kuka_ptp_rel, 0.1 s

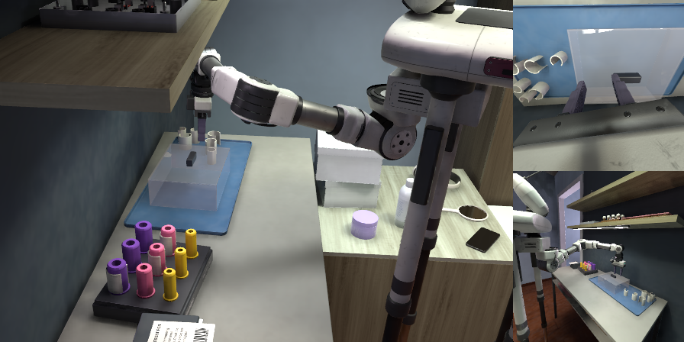R joints -49 108 91 94 75 87 -79, 781 17 934, 4 3 -100, -56 83 0, 47. Torso joints 572. Base. Camera -20 1201 1555, 41 -79 -46, -88 -47 3

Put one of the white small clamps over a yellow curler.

PTP_REL {A1 3.86, A2 -1.31, A3 0.54, A4 -2.52, A5 0.66, A6 0.57, A7 -2.12}
